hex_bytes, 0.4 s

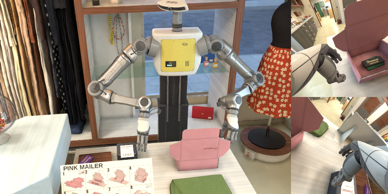R -31 980 1358, -7 100 0, -10 0 -100, 96, tips 10 -5 134, 25 107 136, 7 107 135, -12 108 132. L 436 986 1398, -34 94 -2, -14 -3 99, 49, tips 13 -18 134, 25 -84 135, 7 -84 135, -12 -85 132. Base. Camera 1118, -1 45 89, 100 3 0

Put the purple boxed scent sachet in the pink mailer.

35C8578558037A18F9133800800800800800800800800800800800800804800800800800800856800800800800800800800800800800800800800800800
